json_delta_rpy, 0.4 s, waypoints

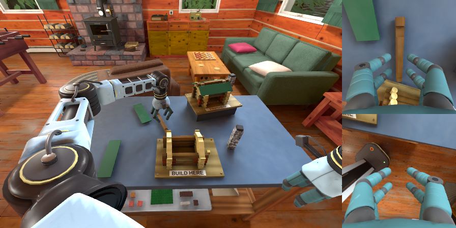R 425 -118 191, 0 0 -100, 78 -62 0, 31, tips 19 -24 131, 19 24 131, -19 24 131, -19 -24 131. L 500 441 60, 0 0 -100, 90 -44 0, 31, tips 18 24 131, 19 -24 131, -19 -24 131, -19 23 131. Base. Head 40 42. Camera 118 55 572, 57 48 -67, 64 -77 0

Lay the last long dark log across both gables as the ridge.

{"right": {"position": {"x": 0.1, "y": 0.2, "z": -0.1}, "index": {"index_x": 0.0, "index_y": -0.3, "index_z": -0.1}, "middle": {"middle_x": 0.0, "middle_y": 0.3, "middle_z": -0.1}, "ring": {"ring_x": 0.0, "ring_y": -0.4, "ring_z": -0.1}}, "left": {"position": {"x": 0.6, "y": -1.4, "z": -43.0}, "thumb": {"thumb_x": 0.0, "thumb_y": 0.1, "thumb_z": 0.0}, "index": {"index_x": 0.0, "index_y": -0.5, "index_z": 0.0}, "middle": {"middle_x": 0.0, "middle_y": -0.4, "middle_z": -0.1}, "ring": {"ring_x": 0.0, "ring_y": 0.8, "ring_z": 0.0}}, "head": {"pan": -0.1, "tilt": 0.0}}
